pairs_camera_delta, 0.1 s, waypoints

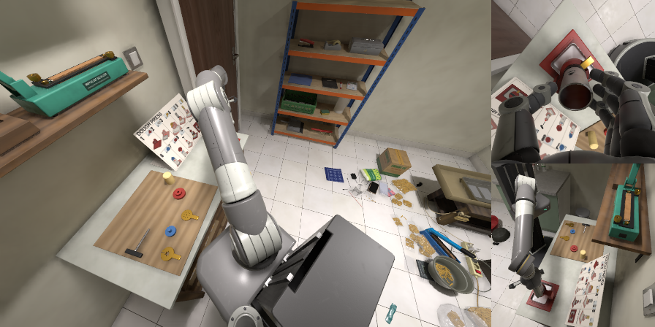R -136 -238 998, 0 62 79, 46 70 -55, 67, tips 0 -42 176, 30 38 178, 0 48 179, -30 37 177. Base. Camera 1628, 0 -61 -79

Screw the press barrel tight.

position x=-3 y=+2 z=-2 rotation rx=+0.1 ry=-27.0 rz=-34.4 grip=+2 thumb thumb_x=+0 thumb_y=-6 thumb_z=+0 index index_x=+0 index_y=+5 index_z=+0 middle middle_x=+0 middle_y=-4 middle_z=-1 ring ring_x=+0 ring_y=+6 ring_z=+0 | base forward=+1 left=+0 turn_left=+0.0
